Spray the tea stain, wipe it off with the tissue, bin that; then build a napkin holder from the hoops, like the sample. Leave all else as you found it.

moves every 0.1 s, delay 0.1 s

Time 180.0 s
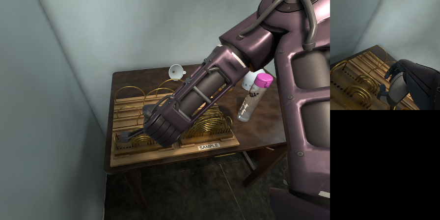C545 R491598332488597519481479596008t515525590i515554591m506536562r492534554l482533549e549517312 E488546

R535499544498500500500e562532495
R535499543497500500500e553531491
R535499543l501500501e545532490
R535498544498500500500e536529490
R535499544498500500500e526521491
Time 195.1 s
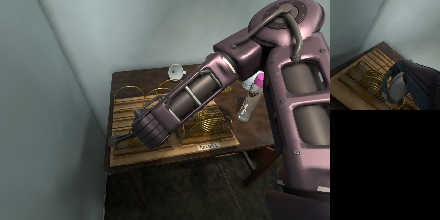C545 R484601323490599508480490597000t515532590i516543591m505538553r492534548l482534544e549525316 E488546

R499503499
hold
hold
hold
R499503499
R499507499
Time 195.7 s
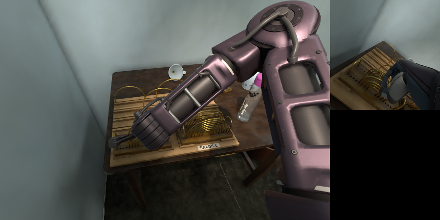C545 R484602323490599508480490597000t515532590i516543591m505538553r492534548l482534544e549526316 E488546

R499507500
R499505500t501508496i501492495r500501500l500501499
Rt500503499i500497499l500501500
Rt500499500i500501500r500499500l500500501
Rt500497500i500503500r500499500l500499501
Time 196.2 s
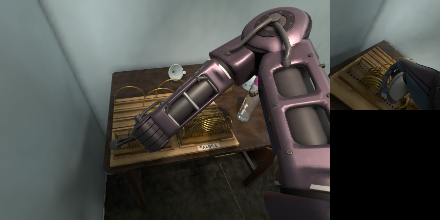C545 R484604324490599508480490598000t515532590i516543591m505538553r492535548l482535543e548528317 E488546

Rt500495500i500505500l500499500
Rt500493500i499509500m500499504r500500503l501499502
Ri498508500m500499506l501499503
Rt500499500i499504500m500499506r500501505
R500498499t500499501i499503500m500500505r500500504
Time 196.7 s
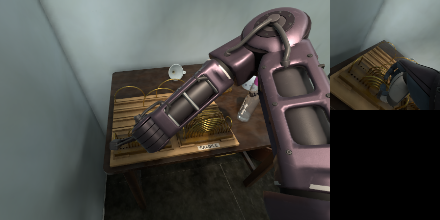C545 R484605323490599508480490598007t515525590i515552591m505537557r492534550l482533546e548529317 E488546

R502488501m500500504l500500501e505488495
R505478506l500500501
R517481518r500500502l500500501
R529489531500500501500l500500501
R536496539l500500501
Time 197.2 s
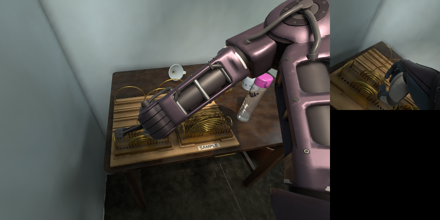C545 R489598329490599508480490598008t515525591i515555591m505536562r492534554l482533548e554524315 E488546

R537497541500501501500l500500501e549512488
R536497540l500500502e546520488
R536497539e540521488
R537497539500500500500e533516487
R536497539500500501500e529515487
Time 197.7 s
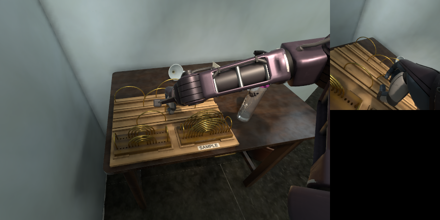C545 R508597349488599507481491598008t515524591i515555592m505536562r492534555l482533550e578531309 E488546

R536497539e522514489
R537497540
R536496540500500500500
R536496540e508511497
R536497539500500501500
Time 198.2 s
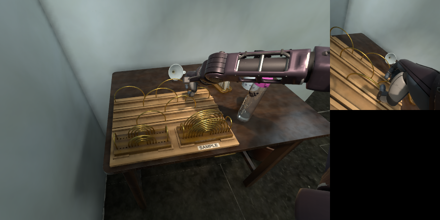C545 R526595370487599506481491598008t515524591i515555592m505536562r492534555l482533550e588536304 E488546

R535499536
R525506526
R512514514
R504514505
R500509501
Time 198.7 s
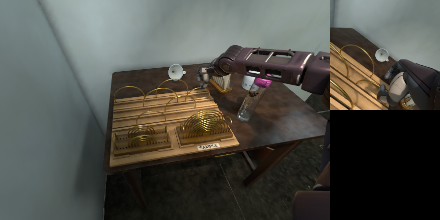C545 R539599384486599506481491598008t515524591i515555592m505536562r492534555l482533550e588542305 E488546

R499504499
R499502498
hold
R499500499500501500500
hold
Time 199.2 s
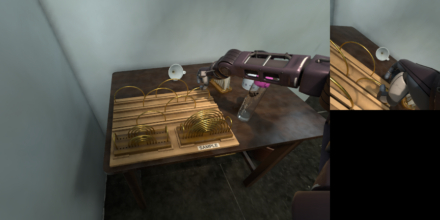C545 R539601384486599506481491598008t515524591i515555592m505536562r492534555l482533550e588543305 E488546

hold
hold
R500503498500499499500
R500507498
R500507499
R499504499
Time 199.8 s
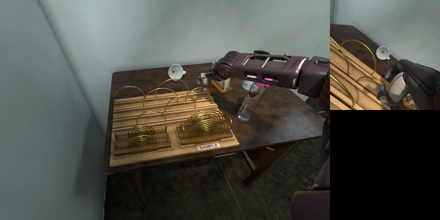C545 R539603384487599506481492598008t515524591i515555592m505536562r492534555l482533550e588544305 E488546

R499501499
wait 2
Rt500505500i500495500
R499500499
Ri501495500
Ri501495500
